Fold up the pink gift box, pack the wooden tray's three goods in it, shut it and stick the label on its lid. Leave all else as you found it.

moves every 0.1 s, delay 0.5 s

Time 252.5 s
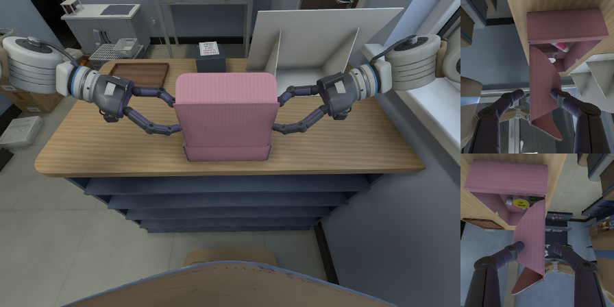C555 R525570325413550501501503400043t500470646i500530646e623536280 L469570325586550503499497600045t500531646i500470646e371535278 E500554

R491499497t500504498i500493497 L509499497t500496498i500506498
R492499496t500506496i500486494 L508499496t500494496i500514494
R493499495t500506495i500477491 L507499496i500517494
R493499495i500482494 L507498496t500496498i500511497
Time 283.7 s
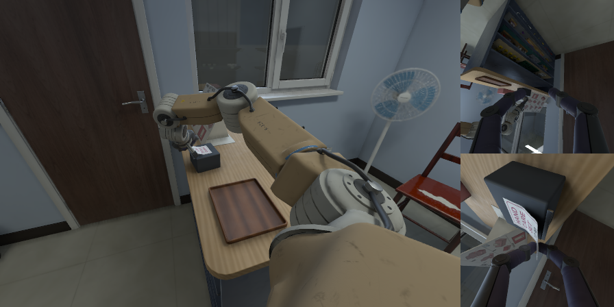C531 R457591423499564577419545461000t500493646i500505646e507530353 L375589267532559574406516528038t500527646i500473647e389542170 E440530

R504490500
hold
hold
B499499501
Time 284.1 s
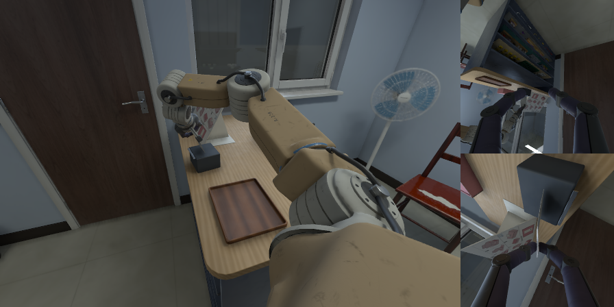C531 R462576425499564577419545461000t500493646i500506646e512523353 L375589267532559574406516528038t500527646i500473647e389542171 E440530

B494494502
B488488505
B482482507
B476476510
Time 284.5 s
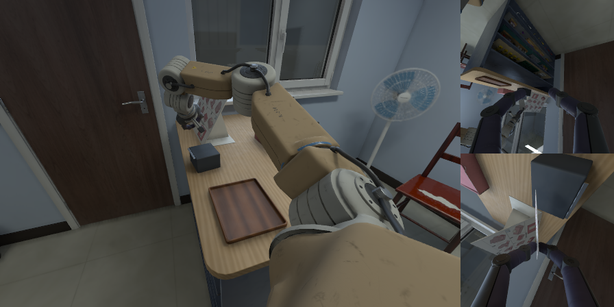C531 R463570426499564577420545461000t500493646i500506646e513520353 L375590267532559574406516528038t500527646i500473647e389542171 E440530

B470470512
B466466514
B461461515
B459459516
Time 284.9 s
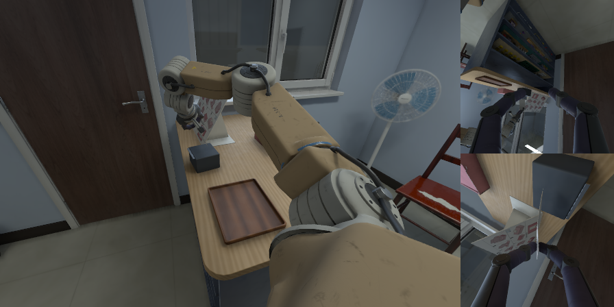C531 R464570426500564577420545462000t500493646i500506646e514520353 L375590267533559574406517528038t500527646i500473647e390542171 E440530

B456455518
B454453519
B454453519
B455454518
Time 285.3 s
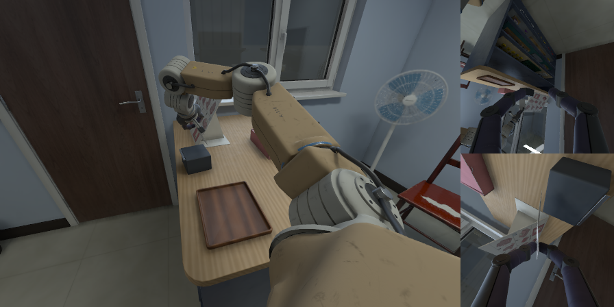C531 R464570426499564577420545462000t500493646i500506646e514520353 L375590267532559574406517528038t500527646i500473647e390542170 E440530

B454454518
B456456517
B460460516
B464463515
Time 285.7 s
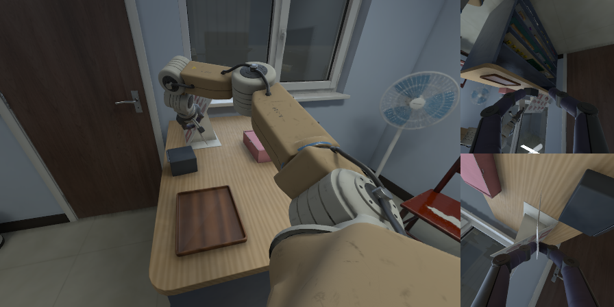C531 R464570426499564577420545462000t500493646i500506646e514520353 L375590267532559574406516528038t500527646i500473647e390542171 E440530

B469468513
B474474510
B479479509
B485485506
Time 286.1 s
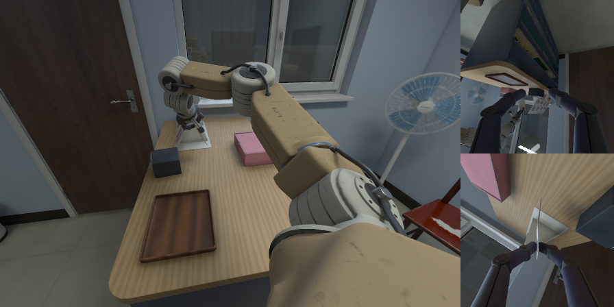C531 R463570426499564577419545461000t500493646i500506646e513520353 L375589267532559574405516528038t500527646i500473647e389542171 E440530

B491491503
hold
hold
hold
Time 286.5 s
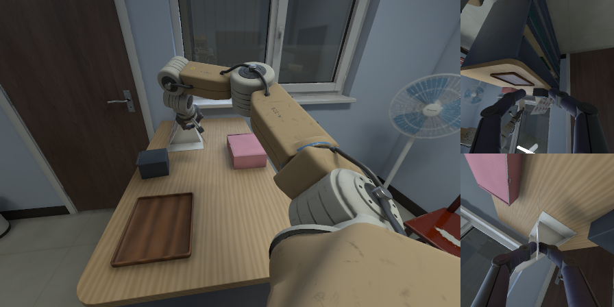C531 R463570426499564577420545461000t500493646i500506646e512520352 L374590267532559574405516528038t500527646i500473647e389542171 E440530

hold
hold
R520499505500503500500
R536501512500505500500
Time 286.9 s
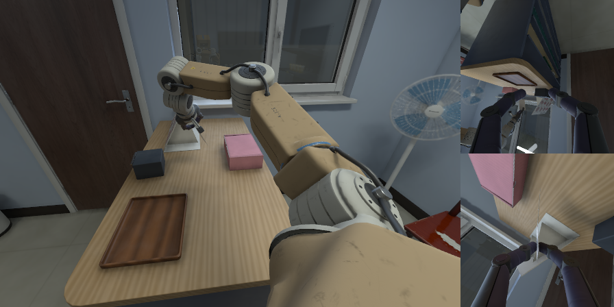C531 R463570426499564577419545461000t500493646i500506646e512520352 L374589267532559574405516528038t500527646i500473647e389542171 E440530

R544501515500506500500
R544501515500507500500
R544501514500507500500
R544501514501507500500
